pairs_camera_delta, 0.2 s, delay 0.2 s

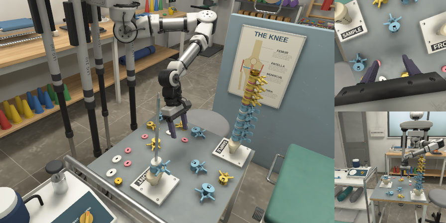R 50 80 935, 19 91 37, -65 40 -64, 66. Base. Camera 1407, 5 -83 -56

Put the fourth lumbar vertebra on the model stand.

position x=+60 y=-18 z=+81 rotation rx=+8.4 ry=-2.5 rz=+9.4
